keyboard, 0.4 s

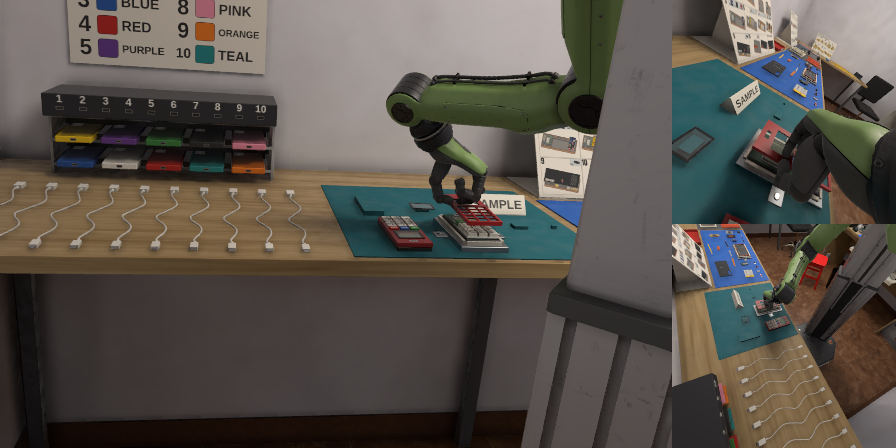R 236 307 1081, 2 99 11, 99 -3 14, 0, tips 17 35 106, 19 55 108, 7 44 69, -10 41 61. Base. Camera 355, 2 31 95, 100 -7 0

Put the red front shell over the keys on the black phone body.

> d1 f9 s1 k1
